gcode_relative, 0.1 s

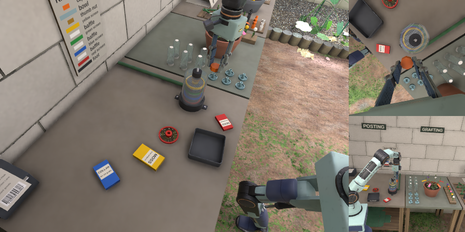R 470 -359 206, -1 0 -100, 90 -44 -1, 36. Base. Camera 468 301 666, 13 -62 -78, -95 -30 8

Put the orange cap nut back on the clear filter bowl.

G91 G1 X11.8 Y6.5 Z8.7 A0.1 B0.0 C9.0 S26.6
